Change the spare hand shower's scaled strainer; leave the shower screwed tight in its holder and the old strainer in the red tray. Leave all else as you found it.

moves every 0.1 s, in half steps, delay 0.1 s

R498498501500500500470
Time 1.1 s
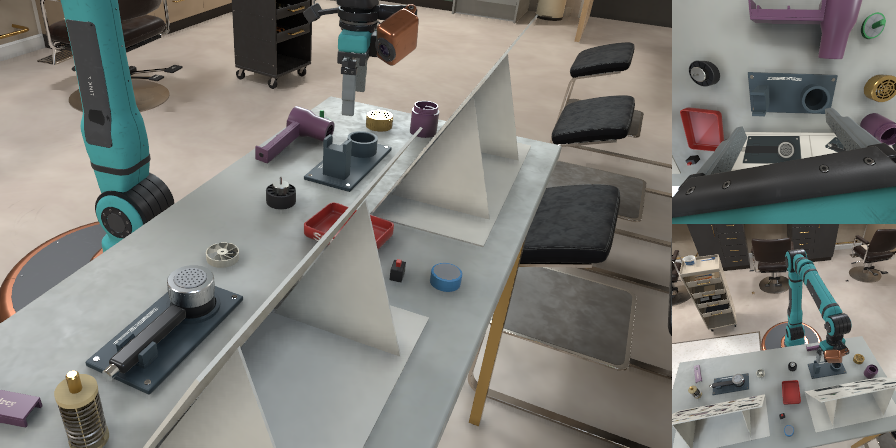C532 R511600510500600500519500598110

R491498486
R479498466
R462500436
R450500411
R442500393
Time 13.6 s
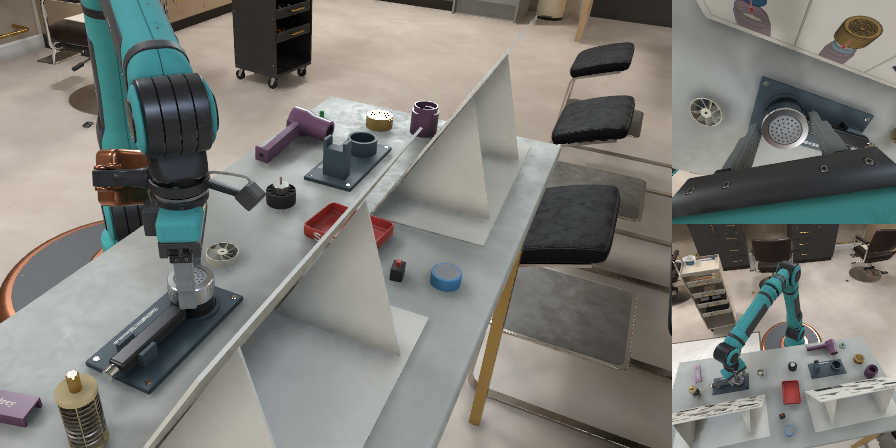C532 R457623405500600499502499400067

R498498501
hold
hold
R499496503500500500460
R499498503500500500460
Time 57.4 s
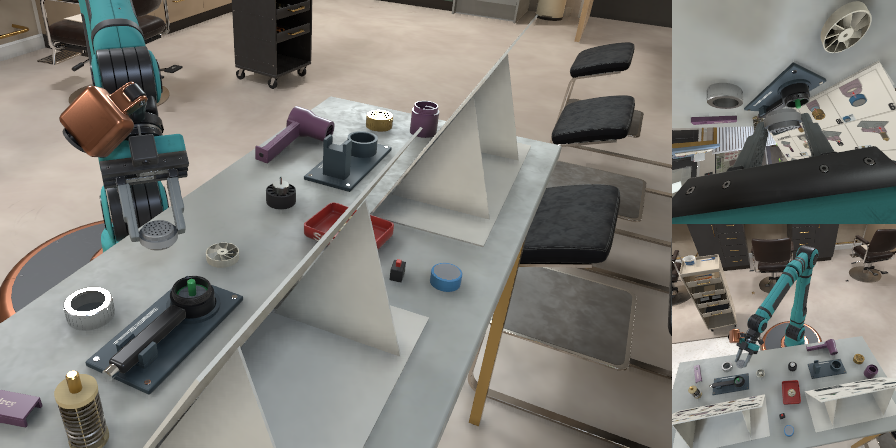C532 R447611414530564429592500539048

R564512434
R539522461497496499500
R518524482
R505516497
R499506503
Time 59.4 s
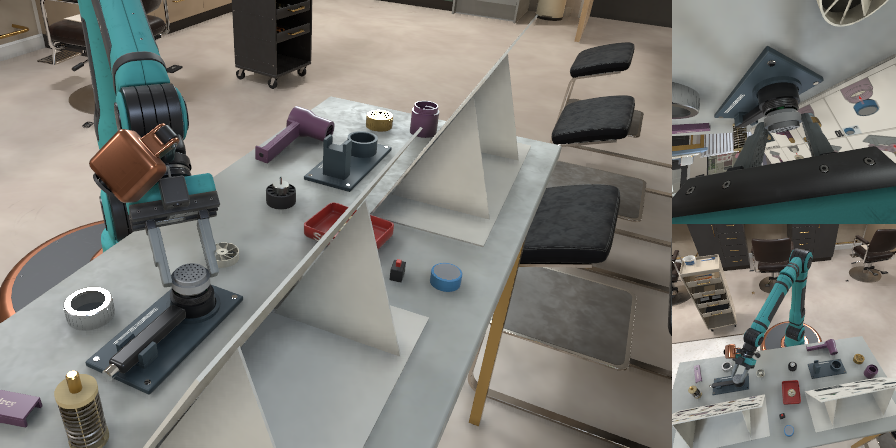C532 R458620404532563429591500541048

R498508501
hold
hold
hold
R499498503500500500519
hold
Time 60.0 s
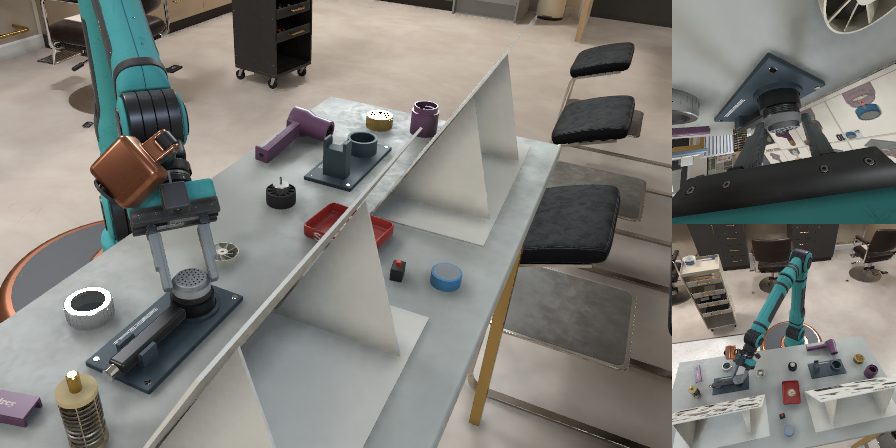C532 R458621403532563429591500541048

hold
hold
R498488501
R498470501
R489458501507500501513
R476458501519504507500
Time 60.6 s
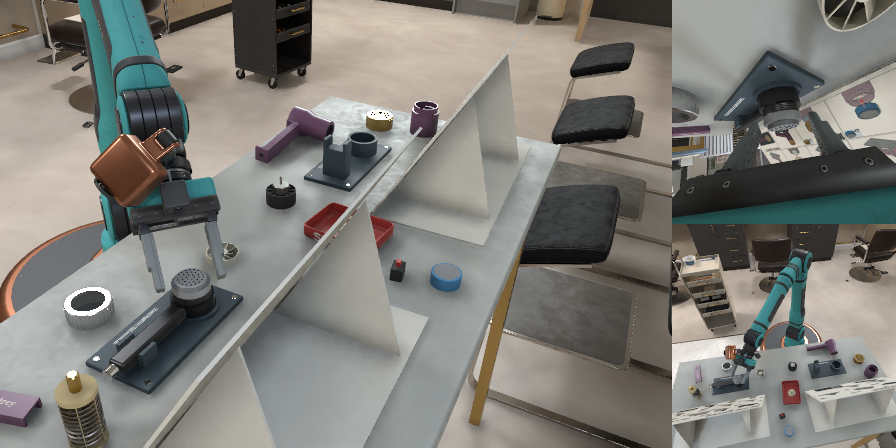C532 R458620403532563429591500541067

R459468498530506512500
R446482495536510516500
R437492495539510517500
R433500495542510518500
R431502495542510518500
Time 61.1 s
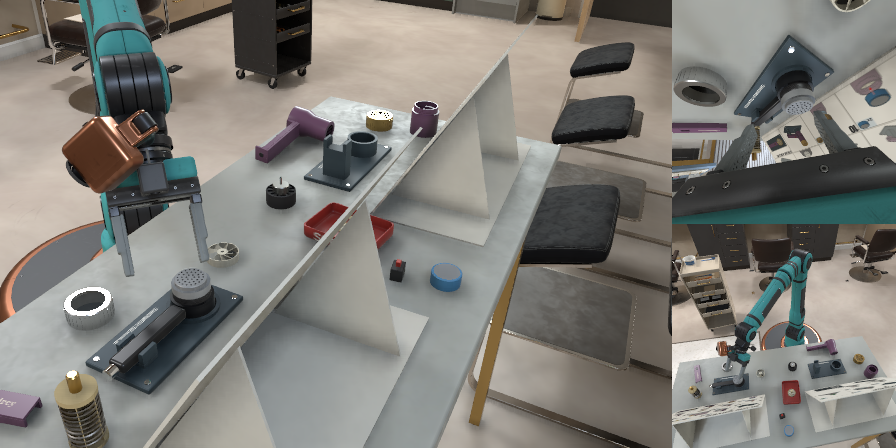C532 R450614403523578442593499537080

R431502495544510517500
R432504497543510515500
R432504497543510515500
R432510497543510515500
R435518498545510514500
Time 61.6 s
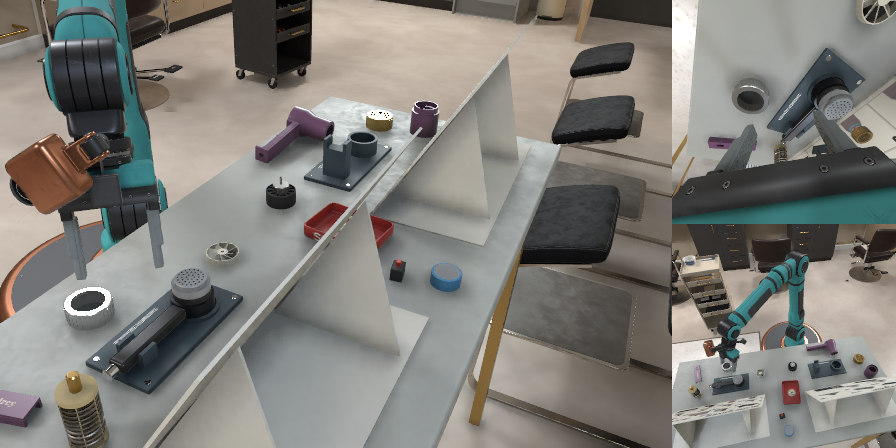C532 R436615401511594469595499530080

R446526499542510513500
R461532501537508511500
R475528503527506509500
R487518504518504505500
R495508504
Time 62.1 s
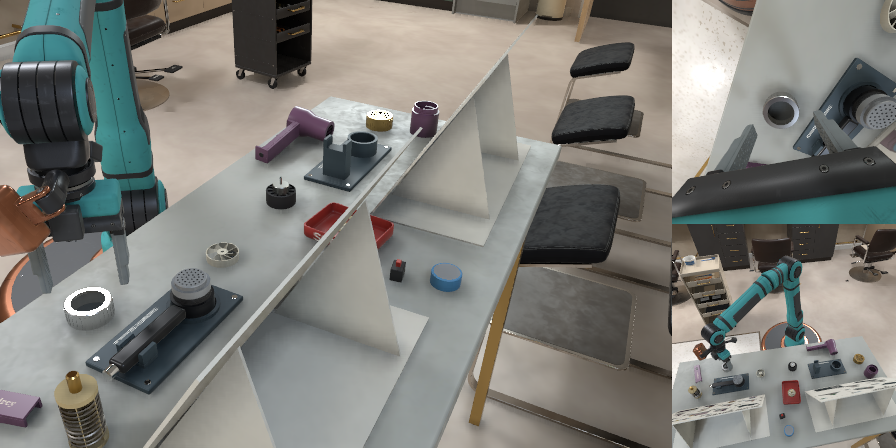C532 R426621401501600496597500524080

R497502504
hold
hold
hold
R499510503
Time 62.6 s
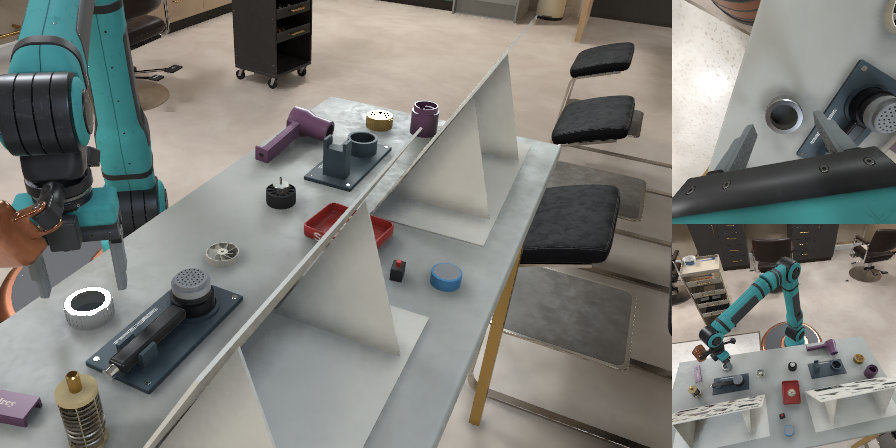C532 R425623401500600500597500523080

R501524502
R501534502
R500536500
R499534503
R497530504
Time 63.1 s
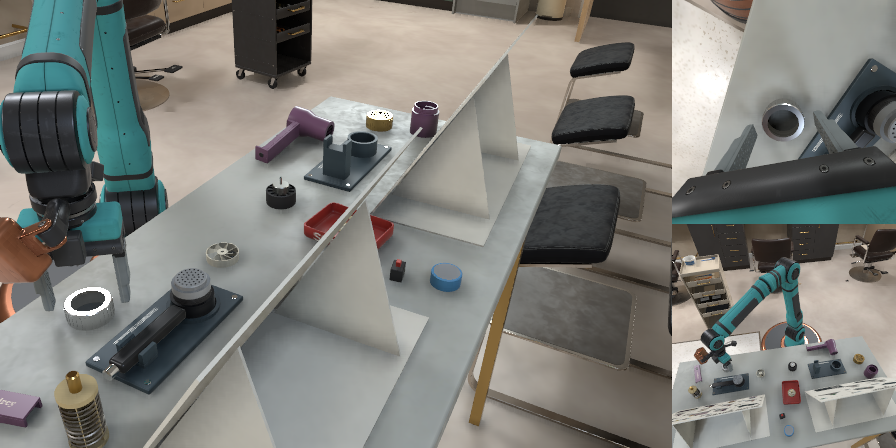C532 R425628401500600500597500523080

R497518504
hold
R498500501
hold
hold
R499498503500500500460
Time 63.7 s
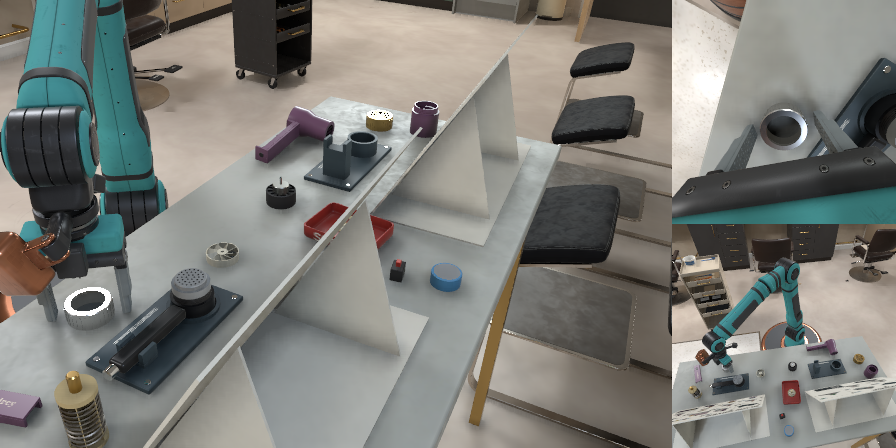C532 R425632401500600500597500523080

R499498503500500500460
R499498503500500500460
R498496501500500500490
R498488501500496500490
R498470501500490500490
R501452502500466500500
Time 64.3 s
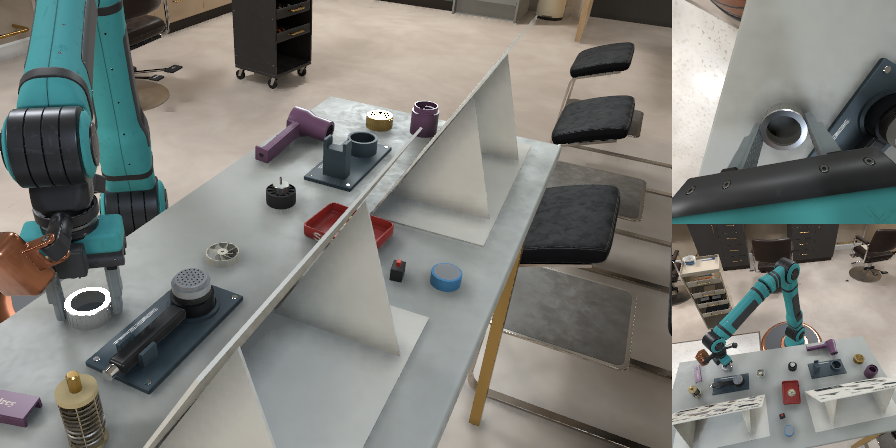C532 R425632401500600500597500523057

R504440503500430500500
R508438503500396500500
R513438505500380500500
R522442505499374498500
R532446507499374498500
